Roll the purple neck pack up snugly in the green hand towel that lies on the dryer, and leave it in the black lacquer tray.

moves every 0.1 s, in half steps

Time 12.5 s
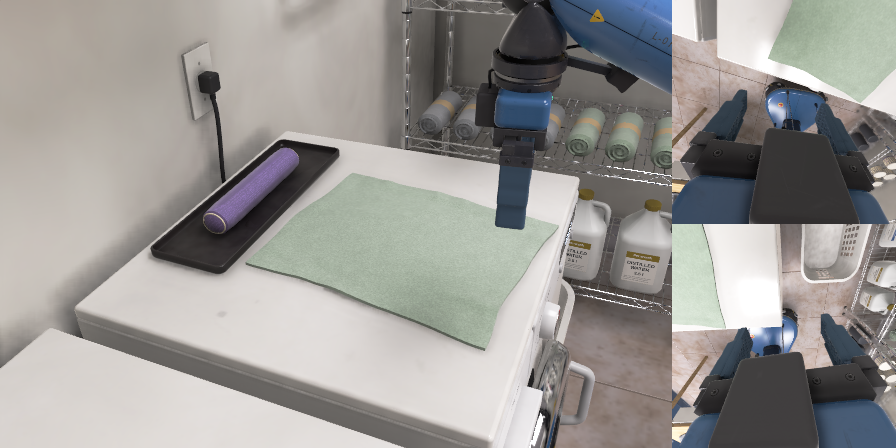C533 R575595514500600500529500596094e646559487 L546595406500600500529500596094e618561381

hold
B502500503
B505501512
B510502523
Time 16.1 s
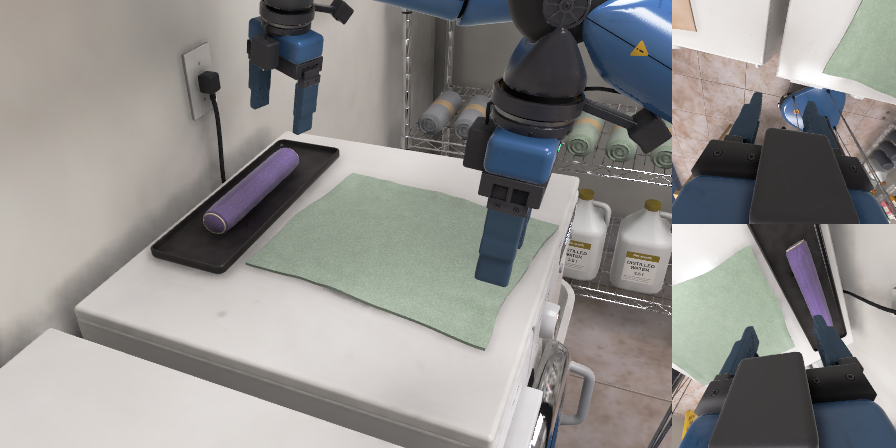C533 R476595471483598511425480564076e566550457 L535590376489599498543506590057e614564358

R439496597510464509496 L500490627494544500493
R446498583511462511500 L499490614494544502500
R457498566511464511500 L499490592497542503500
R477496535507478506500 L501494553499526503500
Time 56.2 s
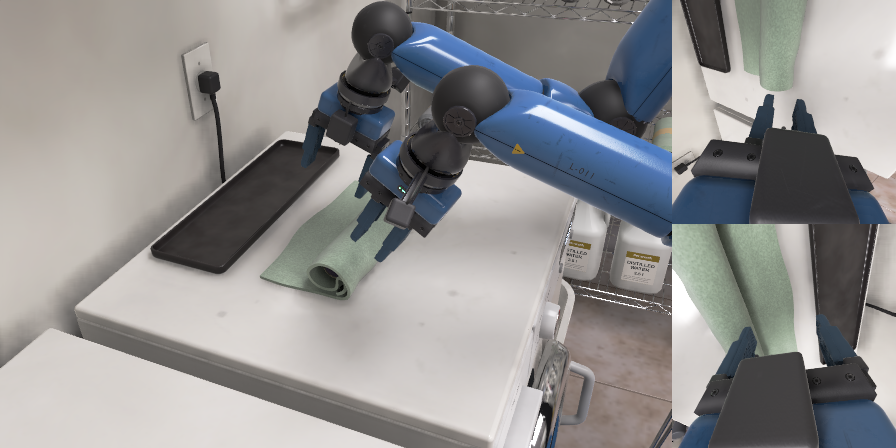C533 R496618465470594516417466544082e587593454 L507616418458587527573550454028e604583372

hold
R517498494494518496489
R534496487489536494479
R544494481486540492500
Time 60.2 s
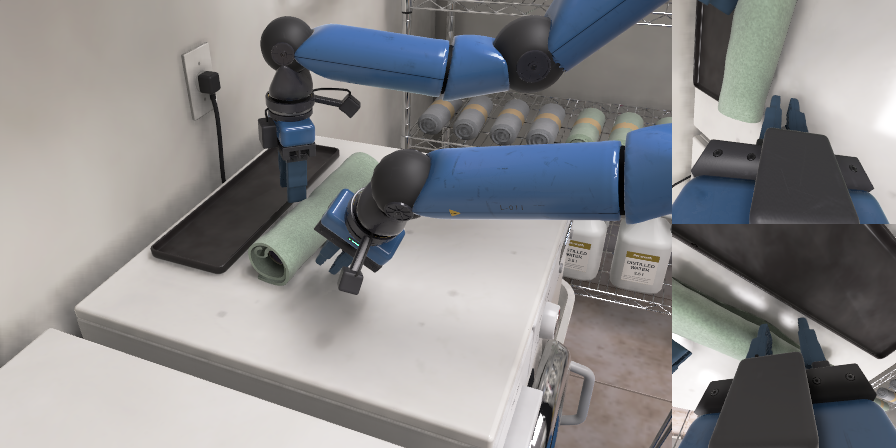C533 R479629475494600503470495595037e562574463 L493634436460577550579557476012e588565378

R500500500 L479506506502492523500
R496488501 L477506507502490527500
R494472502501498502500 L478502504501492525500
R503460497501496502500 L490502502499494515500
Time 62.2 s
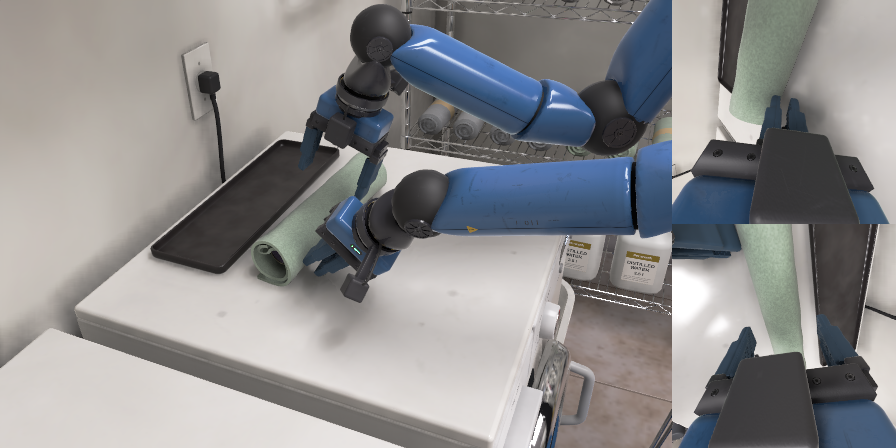C533 R495619463470594516417466544084e587593454 L488635437441566547567572482012e591569379

R491546504499502496500
R488556507498502494500
R488554507497500497496
R490548506497500499500
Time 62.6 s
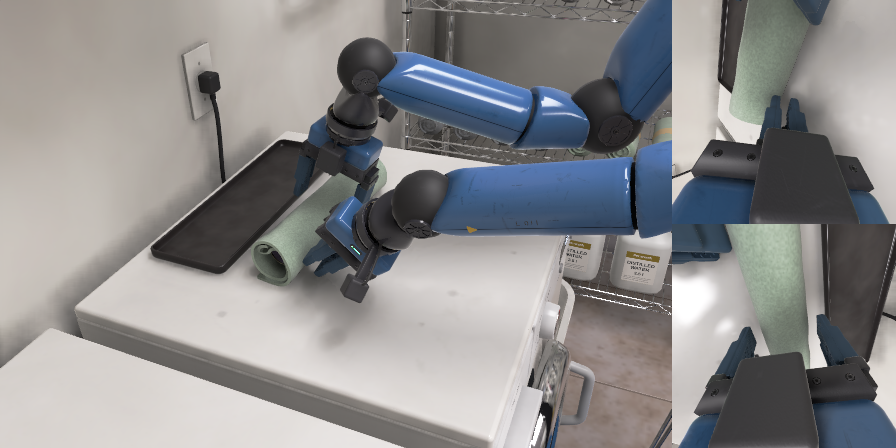C533 R492631465473595514416469545084e586593455 L488635437441566547567572482012e591569379

R491538505
R495520504
hold
hold
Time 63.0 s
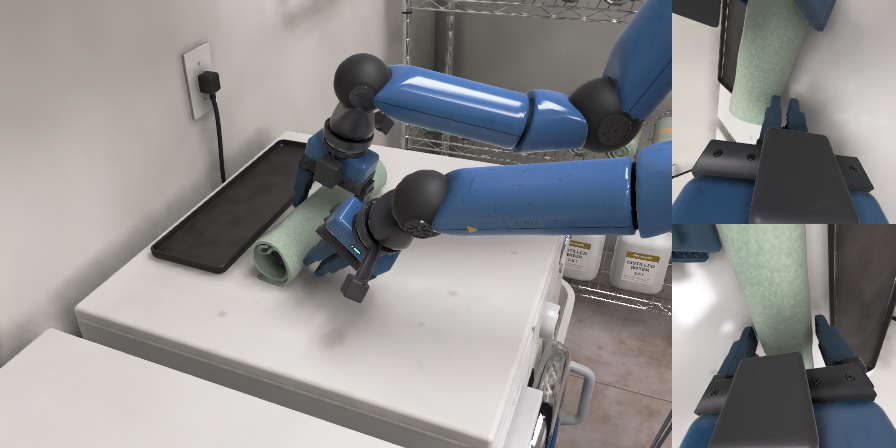C533 R491635466473595514416469546080e586593455 L488635437441566547567572482012e591569379

R500498500500500500472
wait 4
R500498500500500500492
hold
hold
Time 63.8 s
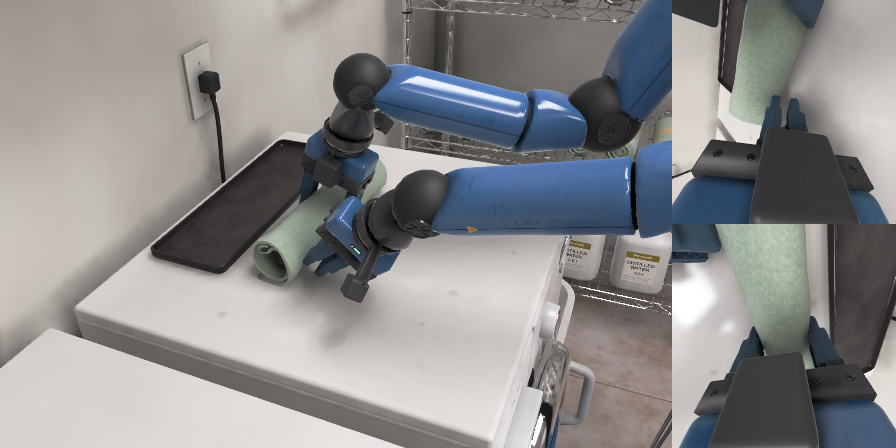C533 R491635465473595514416469546058e586593455 L488635437441566547567572482012e591569379

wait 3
R501498497
hold
hold
R497476503501498502500 L511486489
R492456507 L524472478
R484444513501498502500 L533466468497500499505
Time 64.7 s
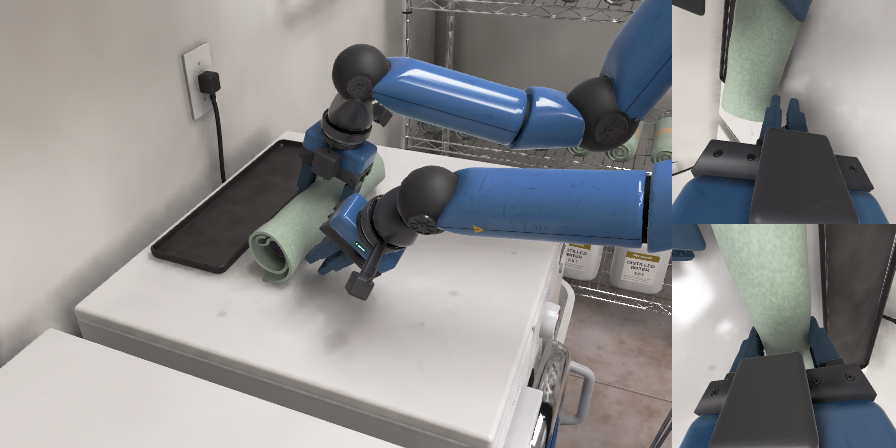C533 R490631466472595514416469545058e584592455 L490633435442566547567572482012e597576376

R467436526501498502500 L539458457495500498500
R449436539501496502500 L544454447491502493523
R436448550 L543454438487504488500
R429464555501498502500 L541456435483504485522
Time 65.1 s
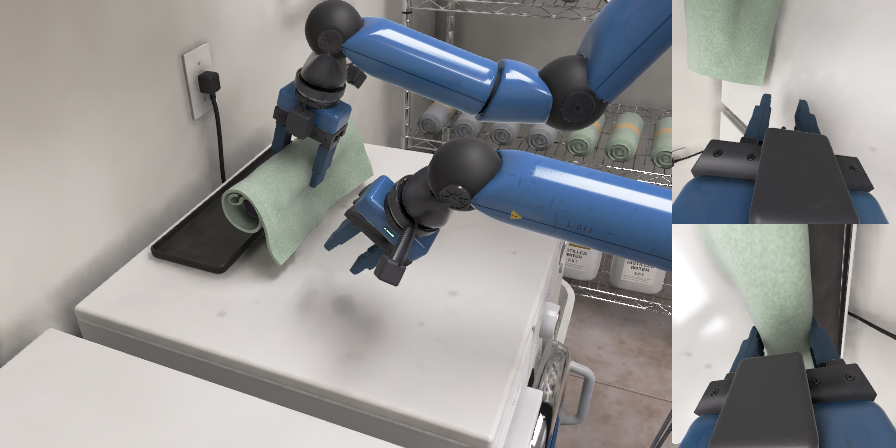C533 R479618474471595514416468543058e573584459 L500623424446572543570567476035e606586369

R425478557501496502500 L541460433481504484500
R424490559501496502500 L539462434481504484521
R428504558501496504504 L532470443481504484500
R436520550 L524478456484504487500
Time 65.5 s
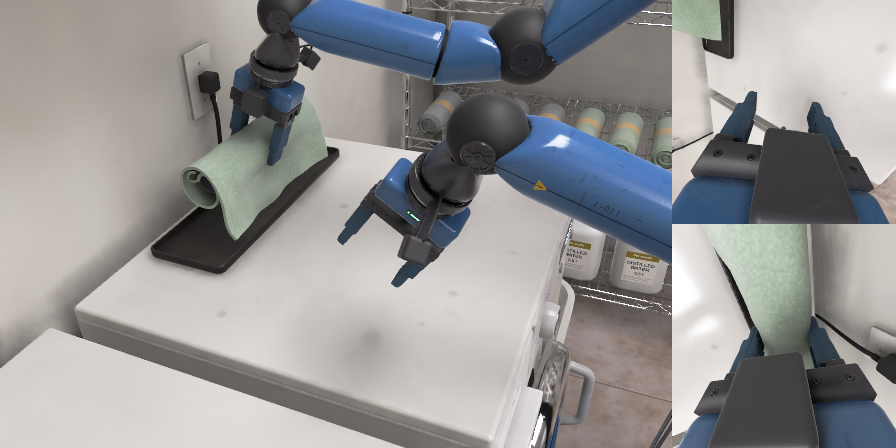C533 R462617487470594514415467540058e559570466 L508615410456583534577554466070e607587366

R455536534 L513488478490502491500
R477542518500500500500
R505534502499500496500
R526520490496500491500 L502498499
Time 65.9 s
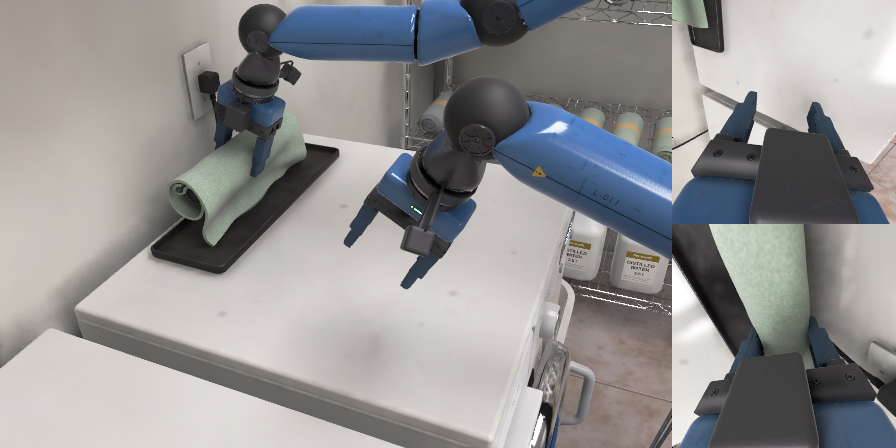C533 R457625492471595513414468540059e552560469 L509614407460586530578550463070e606587366

R540518480495500487500
R543518479495500487500
R538520481493500488500
R527520485493500488500
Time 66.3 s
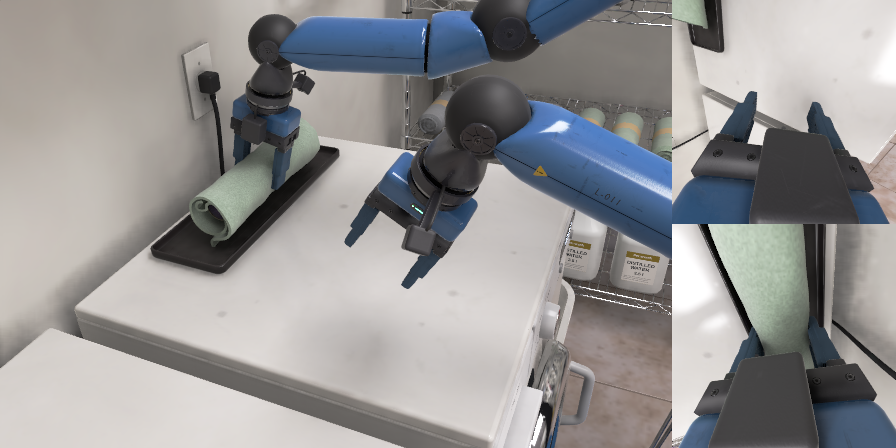C533 R465630488480597509412478541059e555565468 L510613407460586530578550463070e606587366

R517520494496500489500
R509518496497500493500
R506508498
R502502499499500498500
